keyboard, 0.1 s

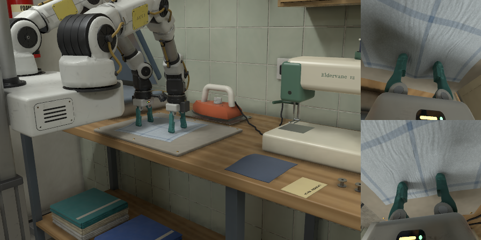R -20 368 1303, 0 100 0, 58 0 81, 59. L -147 367 1401, 0 100 0, -59 0 -81, 53. Camera 395, -1 25 97, 100 3 0

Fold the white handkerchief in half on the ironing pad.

R> d1 x10 L> d1 x10
